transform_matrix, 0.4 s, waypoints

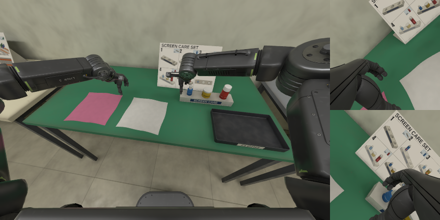R 623 -88 160, 1 0 -100, 99 -10 1, 64, tips 12 1 105, 20 78 105, 5 78 106, -8 33 55, -18 33 50. L 625 230 152, 1 0 -100, -99 14 -1, 63, tips 13 -2 105, 20 -77 105, 5 -77 105, -9 -34 56, -18 -33 50. Base. Head 0 49. Camera 133 1 535, 66 0 -75, 0 -100 0
right matrix: 0.104 0.995 0.011 0.623 0.995 -0.104 -0.003 -0.088 -0.002 0.011 -1.000 0.160; gripper: 0.064; thumb: 0.012 0.001 0.105; index: 0.020 0.078 0.105; middle: 0.005 0.078 0.106; ring: -0.008 0.033 0.055; little: -0.018 0.033 0.050
left matrix: -0.137 -0.991 0.009 0.625 -0.991 0.137 -0.003 0.230 0.002 -0.009 -1.000 0.152; gripper: 0.063; thumb: 0.013 -0.002 0.105; index: 0.020 -0.077 0.105; middle: 0.005 -0.077 0.105; ring: -0.009 -0.034 0.056; little: -0.018 -0.033 0.050
base: 0.000 0.000 0.000
head: 0.000 0.849

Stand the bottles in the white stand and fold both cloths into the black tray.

right matrix: 0.141 0.990 0.006 0.598 0.990 -0.141 -0.008 0.036 -0.007 0.007 -1.000 0.151; gripper: 0.065; ring: -0.008 0.033 0.056
left matrix: -0.137 -0.990 0.009 0.625 -0.991 0.137 -0.004 0.230 0.003 -0.009 -1.000 0.152; thumb: 0.013 -0.001 0.105; ring: -0.009 -0.034 0.055; little: -0.017 -0.033 0.050
base: 0.000 0.001 0.000
